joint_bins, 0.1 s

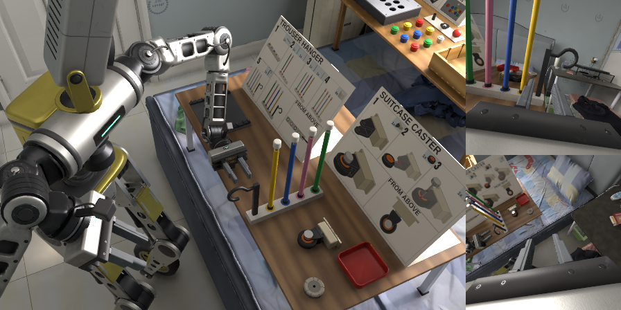R joints 85 70 -29 119 -78 103 23, 376 -278 760, 57 30 -77, 48 -88 1, 38. L joints 50 70 -120 111 -109 -61 -22, 357 203 395, 76 -65 9, -65 -76 0, 34. Torso joints 397. Base. Camera 681 -559 1455, -27 59 -76, 91 42 0

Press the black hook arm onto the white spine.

128 128 128 128 128 128 128 87 128 141 126 135 118 127 133 78 128 128 128 128
